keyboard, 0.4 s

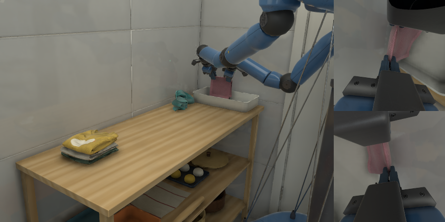R 377 388 1835, 8 70 71, 43 -67 61, 8. L 294 387 1892, 39 74 55, -43 67 -60, 9. Base. Camera 526, 1 31 95, 100 -2 0

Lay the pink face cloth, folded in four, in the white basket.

R> d2 f8 w3 i1 x3 L> d2 f7 w3 i1 l1 x4
